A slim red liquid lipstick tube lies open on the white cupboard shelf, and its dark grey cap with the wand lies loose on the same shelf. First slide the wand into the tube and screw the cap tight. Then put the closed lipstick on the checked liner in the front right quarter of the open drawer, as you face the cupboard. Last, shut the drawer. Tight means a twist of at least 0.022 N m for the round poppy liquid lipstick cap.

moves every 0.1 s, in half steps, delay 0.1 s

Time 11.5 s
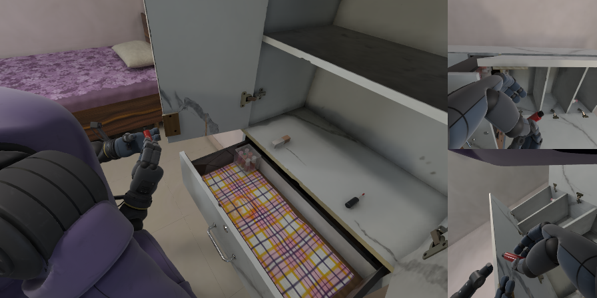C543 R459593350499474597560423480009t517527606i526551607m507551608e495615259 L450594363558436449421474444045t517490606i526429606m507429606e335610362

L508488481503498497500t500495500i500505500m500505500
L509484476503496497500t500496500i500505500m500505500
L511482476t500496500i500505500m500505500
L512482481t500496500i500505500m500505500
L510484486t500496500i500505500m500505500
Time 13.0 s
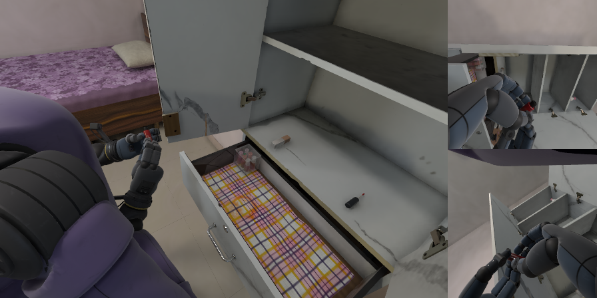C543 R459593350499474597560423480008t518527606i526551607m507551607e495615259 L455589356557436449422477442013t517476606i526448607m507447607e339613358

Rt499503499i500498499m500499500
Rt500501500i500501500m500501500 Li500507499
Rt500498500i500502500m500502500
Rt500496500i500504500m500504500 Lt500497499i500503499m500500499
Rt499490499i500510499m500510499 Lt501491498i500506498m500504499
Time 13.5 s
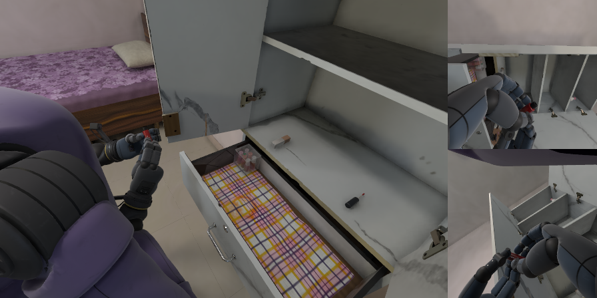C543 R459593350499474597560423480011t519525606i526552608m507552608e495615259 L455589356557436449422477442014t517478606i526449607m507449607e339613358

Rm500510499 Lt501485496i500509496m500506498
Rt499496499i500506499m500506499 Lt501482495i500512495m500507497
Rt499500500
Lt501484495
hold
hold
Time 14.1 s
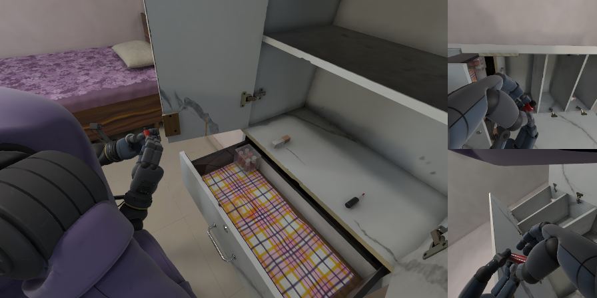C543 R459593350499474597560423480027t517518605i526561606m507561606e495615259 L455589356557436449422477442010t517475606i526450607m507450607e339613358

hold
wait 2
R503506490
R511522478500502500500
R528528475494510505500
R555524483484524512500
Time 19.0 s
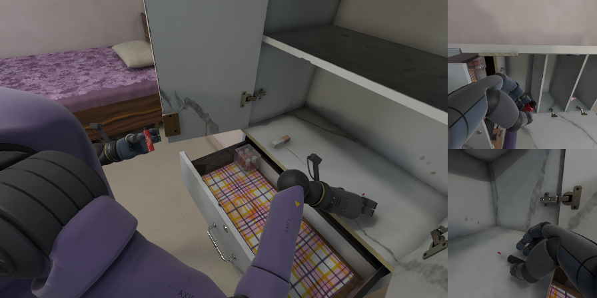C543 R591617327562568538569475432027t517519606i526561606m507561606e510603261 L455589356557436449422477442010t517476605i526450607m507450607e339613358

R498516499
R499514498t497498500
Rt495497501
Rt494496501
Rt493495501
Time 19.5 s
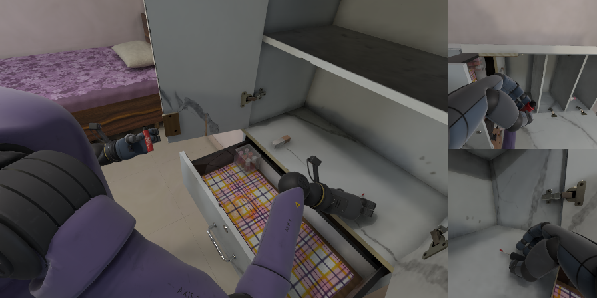C543 R592619328563568539569475432023t521523605i526561606m507561606e510603262 L455589356557436449422477442010t517476605i526450607m507450607e339613358

Rt494501501i500495500m500495500
R495508496t495502500
R492504498t496502500i500495500m500495500
Rt496503500i500495500m500495500
Ri500495500m500495500
Ri500495500m500495500
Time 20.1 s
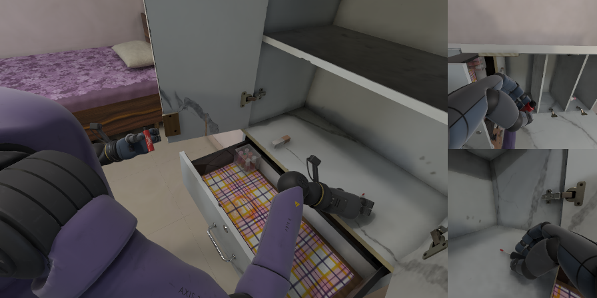C543 R592618328563568538569474432014t520526605i526556607m507556607e510603262 L455589356557436449422477442010t517476605i526450607m507450607e339613358

Rt497503500i500494500m500494500
Rt498504500i500494499m500494499
Rt498499500i500493499m500499499
Ri500492499m500499499
R494504498
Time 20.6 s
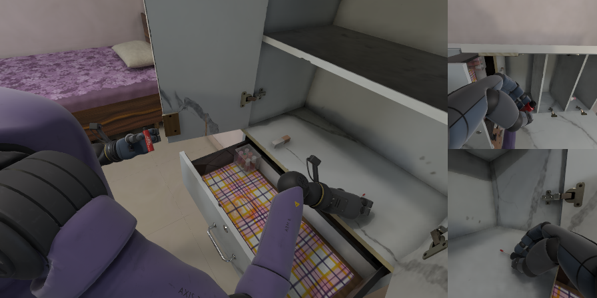C543 R592618328563568538569474432010t519527606i526553608m507553608e510603262 L455589356557436449422477442010t517476605i526450607m507450607e339613358

R492498498
R492490498
R493476496i500493499
R494464494t499502499i500497499m500498499
R493474496t499507499i500496498m500497499
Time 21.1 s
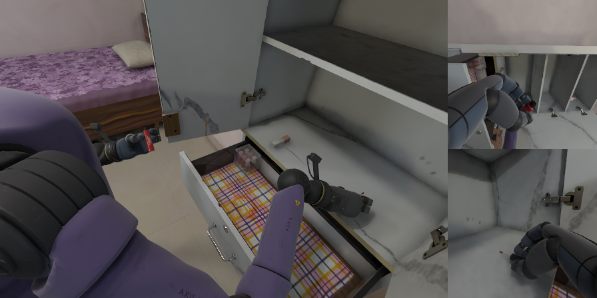C543 R591615328562568538569475432010t518525606i526550607m507550607e510603261 L455589356557436449422477442010t517476605i526450607m507450607e339613358

Rt500511497i500493497m500496498
Rt500511497
R499496498i500493497
Ri500495498m500495498
hold
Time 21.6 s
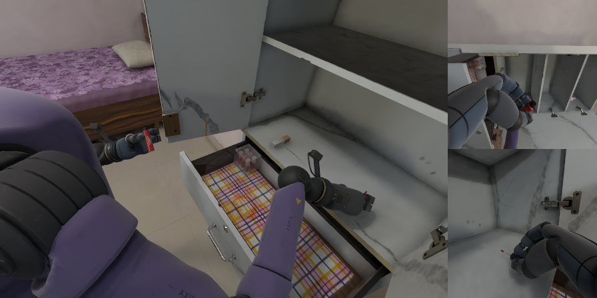C543 R591613327562568538569475432007t519527605i526550607m507550607e511602261 L455589356557436449422477442010t517476605i526450607m507450607e339613358

hold
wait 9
R496494499
hold
R499494498
R499496498
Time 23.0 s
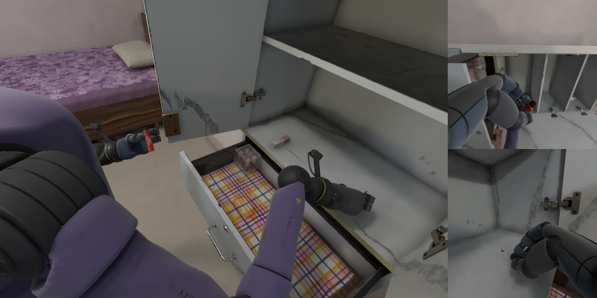C543 R591613327562568538569475432007t519527605i526550607m507550607e511602261 L455589356557436449422477442010t517476605i526450607m507450607e339613358

hold
R494496500500498500500 L496498499502500501500
R475488507497490497500e500494485 L492502500510504503500
R452482515493480496500e497492474 L485504500519506506500
R430476523488474490500e495492469 L479508500529510509500
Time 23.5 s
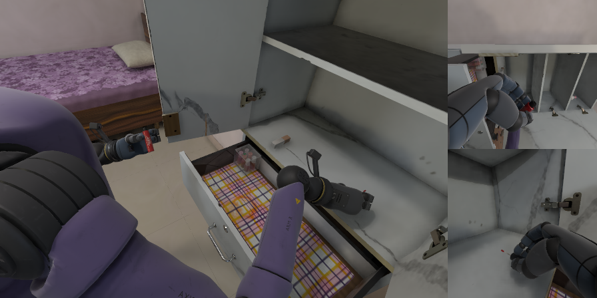C543 R589612328562568539571473435007t519527605i526550607m507550607e511602260 L454590356557438446422478442010t517476605i526450607m507450607e338612360

R412474528484470485500e493492469 L477510499534514511500
R401476528479472479500e493494475 L477510501538514512500
R398480527479478473500e496496484 L477512501540514512500
R394486524478482468500e500498494 L475512501541514510500
R393488522476486468500e505498506 L477510501541516510500
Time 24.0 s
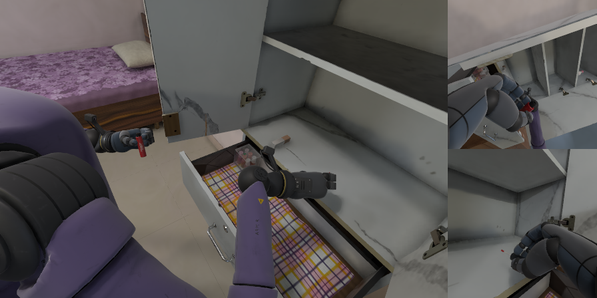C543 R566606336563565543578452460007t519527605i526550607m507550607e509600252 L449594355555466424417488446010t517476605i526450607m507450607e333597374

R394490520477488466500e505502516 L478510504541516510500
R394492520476488463500e503510526 L479510506541516510500
R394494520474490463500e496520532 L479510506539514510500
R394496520474492463500e477538533 L479508508541514510500
R394498520474492463500e460552528 L481510509541516510500
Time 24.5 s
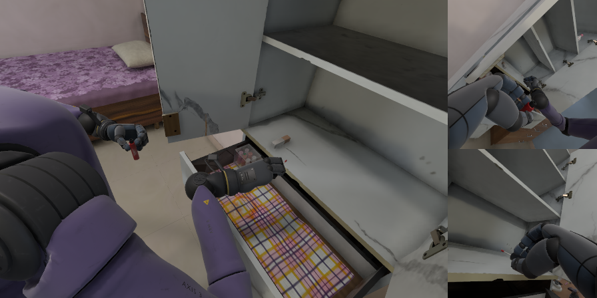C543 R534604343579550536557419487007t519527605i526550607m507550607e507604258 L443600357543507410410500457010t517476605i526450607m507450607e333574384

R392500519474492461500e447556522 L483510509541516508500
R392502519474492461500e444554519 L482510511542516507500
R394504520474490463500 L483508514540516506500
R396506520471490464500 L485508516539514508500
R396508520473490465500 L486508519542514507500
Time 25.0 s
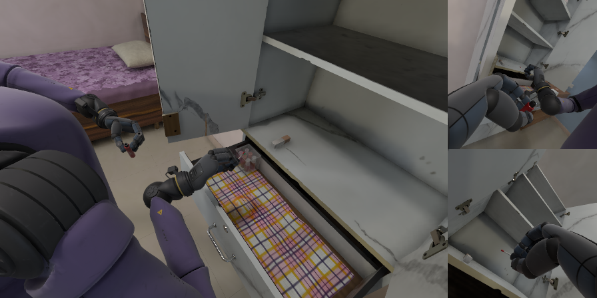C543 R505605349590530533526405514007t519527605i526550607m507550607e494617263 L438604361528544415404507472010t517476605i526450607m507450607e336558387

R396510520475490465500 L485510521542514507500
R395510522475488465500e465524525 L487510523542514507500
R397510523476486468500e470520524 L489508528543514505500
R399514523478486470500e468518524 L490508533543514503500
R399514523480484471500 L491508535541512502500
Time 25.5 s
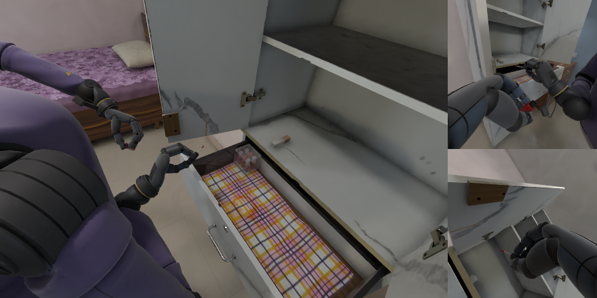C543 R480607355592511537497407536007t519527605i526550607m507550607e486623268 L435608368516573433401510487010t517476605i526450607m507450607e339547387

R398514525482480471500 L492510539541510502500
R400516526485478473500 L495510544543510503500
R402518527489478474500 L497508549544510501500
R401520528493474475500 L497508558544508501500
R405520530494472477500 L498508562544506501500
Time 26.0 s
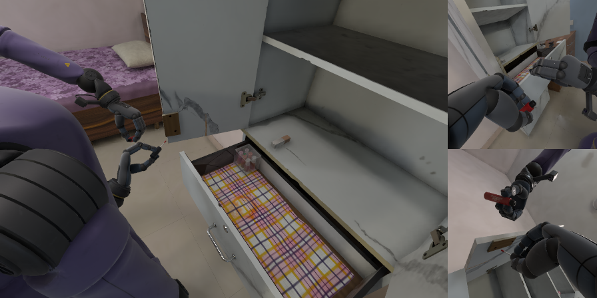C543 R449612364583493555463420547007t519527605i526550607m507550607e475627276 L433613382510595470401511503010t517476605i526450607m507450607e344537385

R423516525497474482500 L502504555535504500500t499484495m500505498
R440514519500478485500 L502502547530502499500
R454510515501482490500 L502502536521500498500
R465506512502486492500 L501502525515500498500
R481502507501492496500 L500500513508500500500
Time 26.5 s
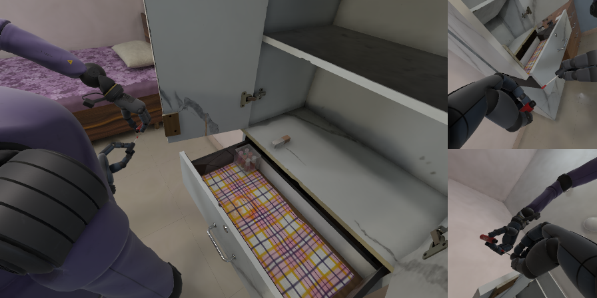C543 R431616371569483571443427538007t519527605i526550607m507550607e472628283 L434615397510599498401510509010t516476605i526450607m507450607e347535384

R494500500
hold
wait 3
R501498498
R502498499
hold
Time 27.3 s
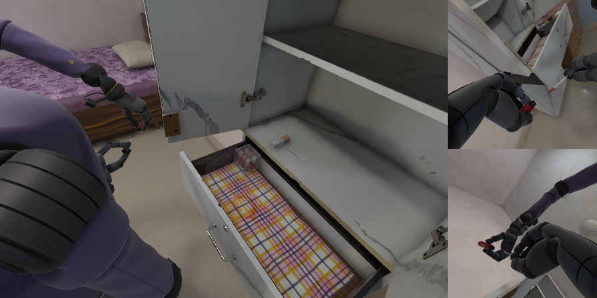C543 R430616372567482572441428536007t519527605i526550607m507550607e472628283 L434615398510600500401510509010t516476605i526450607m507450607e347535383

hold
hold
R499496504498500499500
R501496511498502499500
R502496515496504499500 Lt501484496
R501496517494506500500
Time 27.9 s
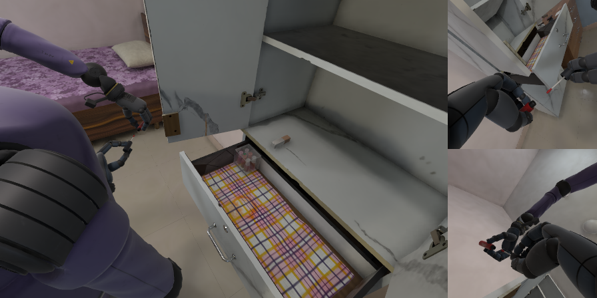C543 R430616373567482572441428537007t519527605i526550607m507550607e472628284 L434615398510600500401510509010t516476605i526450607m507450607e347535383

R501496517496506501500
R502498515496504499500
R500496513
R500496508498502499500
hold
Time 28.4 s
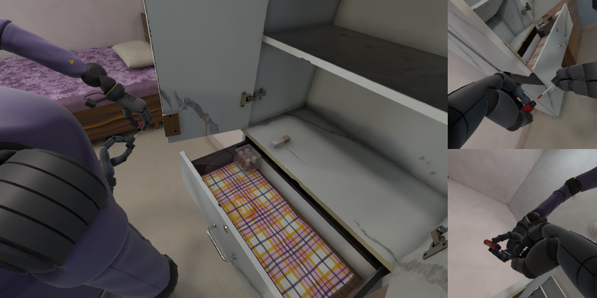C543 R431616378570485570443430543007t519527605i526550607m507550607e470629286 L434615398510600500401510509010t516476606i526450607m507450607e347535383

hold
hold
R498494501496502501500
R494492505494504500500
R496494507
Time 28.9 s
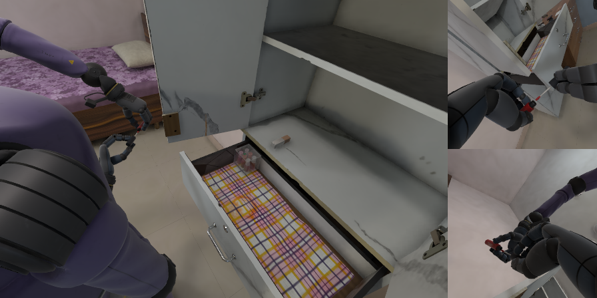C543 R431616379571487569444431546007t519527605i526550607m507550607e469629286 L434615398510600500401510509010t516476606i526450607m507450607e347535383

R498498508
R500500506
R499498504
R499498502
hold
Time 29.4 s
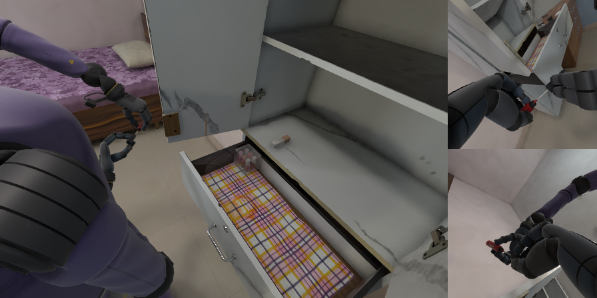C543 R430616381572488568444431547007t519527605i526550607m507550607e467629287 L434615398510600500401510509010t516476606i526450607m507450607e347535383

hold
hold
R499498502498500501500
R500498506
R501498511
R501500517
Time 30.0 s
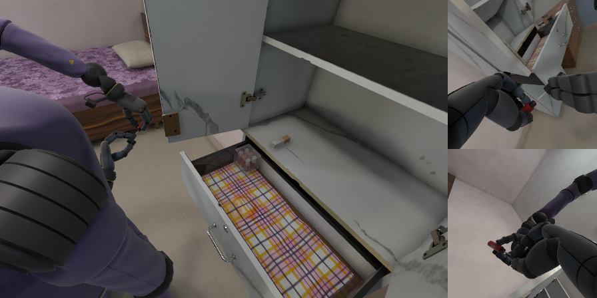C543 R431616382572489569445432547007t519527605i526550607m507550607e467629288 L434615398510600500401510509010t516476606i526450607m507450607e347535383

R502500520
R502500520
R501500517
R500500513
hold
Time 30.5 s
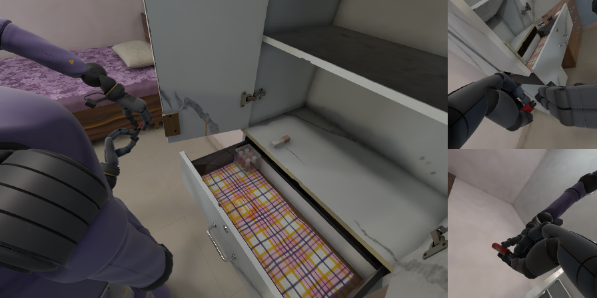C543 R432617388572489568445431547007t519527605i526550607m507550607e466629292 L434615398510600500401510509010t516476606i526450607m507450607e347535383

hold
hold
R499498502
R499498504
R500498506
R500500506
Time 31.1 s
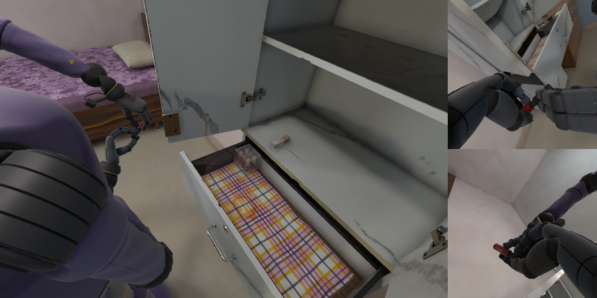C543 R432617389572489569445431547007t519527605i526550607m507550607e466628293 L434615398510600500401510509010t516476606i526450607m507450607e347535383

R500498506
R500498506
R500498506
R502498507 Lt502483495m500504499
R502498507501500509500 L499498491499500496500
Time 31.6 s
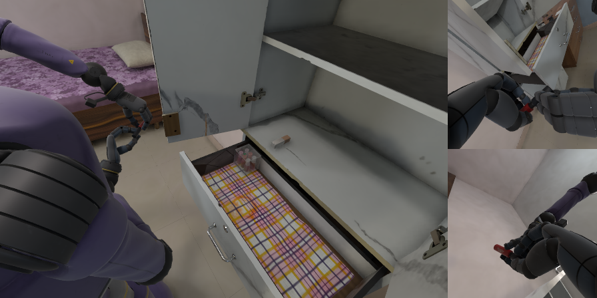C543 R432617391572489568445431547007t519526605i526549606m507549606e465628294 L434615399510600500401510509010t515476606i526450607m507450607e347535383

R501496504502502521500 L499498491498500493500
R499492504502504534500 L497498491497500489500t504484495i500512494
R501490502504504543500 L497498491498498487500
R503490503504504547500t499508498i500497499m500497499 L497500491498498485500
R503490503504506549500 L497500491496500484500
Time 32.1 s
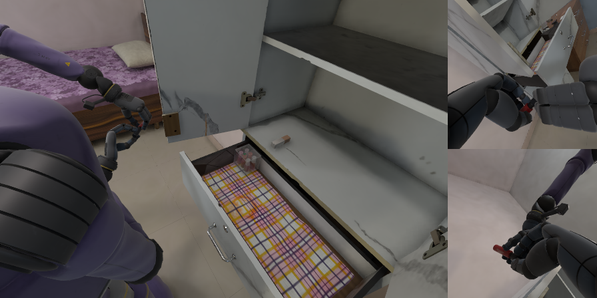C543 R431616391574507567467418546007t519526606i526549606m507549606e460629294 L434615399519598500402519507010t514475606i526450607m507450607e343538385

R503490503506506550500 L497500491496500484500
R505490504506506550500 L497500491496500484500t505484495m500505498
R507492504506506550500 L497500491496500484500
R506492502506506550500e479498513 L495498494498498485500
R504490499506504548500e499496525 L496500493498498485500
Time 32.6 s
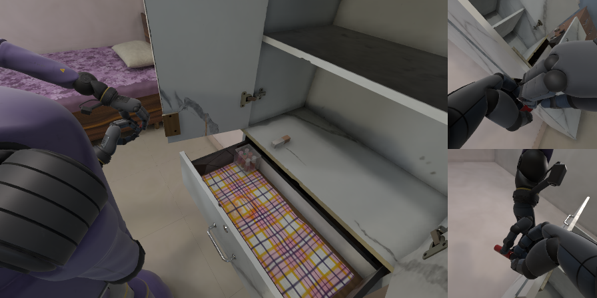C543 R432616392568537564510410542008t519526606i526549606m507549607e449629294 L434615399534594498406534506010t516475606i526450607m507450607e334548387

R506492500504504547500e508494530 L497500495498500485500
R508494500504506549500e509492532 L498500493496500484500
R508494500506506548500e511492533 L495500494496498484500
R508494500506506548500e509494526 L496500493498498485500
R508494500504504547500e506494521 L496500493498500485500
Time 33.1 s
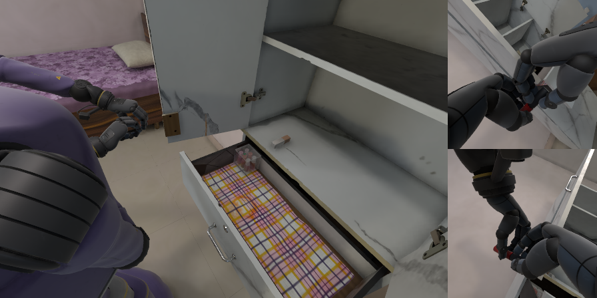C543 R432615392549560563551422535008t519526606i526549606m507549607e451628301 L433615399547588497412547503010t516475606i526449607m507449607e326559387

R509494499504504549500e505494516 L496500493496500484500
R509494499506506550500e499496510 L496500493497500482500
R510496501506506548500e503498511 L498500493499500483500
R510496501506506548500e504498507 L498500493498500485500
R511496499506506548500e501498502 L499500491496500484500
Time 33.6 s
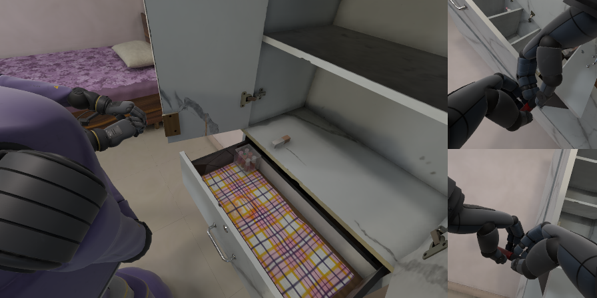C543 R433615392521573565582451529008t519526606i526549606m507549606e451627304 L433615399560580497420560501010t516475606i526449607m507449607e321573384

R509498499504506547500e509498505 L497500491496500484500
R511498499504506547500e506500502 L497500491498500485500
R512498502506506548500e498504493 L498500493498500485500
R510500501506506548500e506502494 L497500491497500482500
R509500499506506548500e510502495 L497500491497500482500
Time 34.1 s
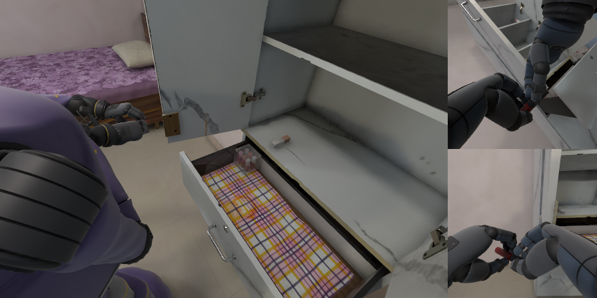C543 R434615392491572569597491522007t519525606i526548606m507548606e452627304 L433615399571570497429571498010t516475606i526449607m507449607e318586379

R511500499506506548500e500504487 L499500491498500485500
R510500501506506550500e493506483 L499500491498500485500
R508500500506506550500e508502488 L497498491499500483500
R509502499506506548500e529502494 L497500491499500483500t504485496m500506498e509548465
R508502500506506548500e539500495 L499500491497500482500e512544468
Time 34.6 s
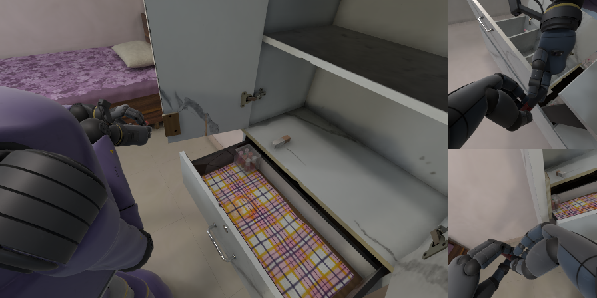C543 R434615391462556574591538518007t519524606i526547606m507547606e455628300 L432615399582558497442581496010t516475606i526449607m507449607e319601370

R508502500506504548500e542500494 L499500491497500482500e513536472
R504502499506504548500e543498490 L499500489499500483500e514532473
R502502499506506548500e546498487 L499500489498500485500e516530474
R502502501506506550500e537498482 L499500491498500485500
R504502501506504550500 L500502492499500483500
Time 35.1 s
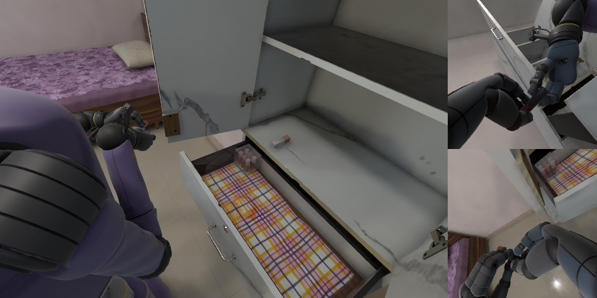C543 R435616391448533579570570516008t519525606i526548606m507548606e464628297 L432615399589546497453588493010t516475606i526449607m507449607e321607364

R504502501506504548500 L500502492499500483500
R502502501506506548500 L499502489499500483500
R500502500506506548500e489506467 L499502491498500485500
R500502500506506548500 L499502491498500485500i500514493
R501502502506506548500 L499502491499500483500
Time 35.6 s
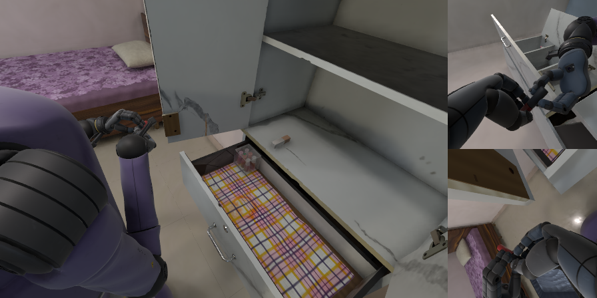C543 R435617391443504582533593518008t519525606i526548606m507548606e463630287 L432615399594533498467594491010t516475606i526449607m507449607e325613358

R499500502508506549500t499508498 L499502491499500483500
R499500502508506549500 L499502491498500485500
R499500502506506548500 L499502491498500485500
R498500501506506548500 L499502491499500483500
R498498501508506549500 L499502491499500483500
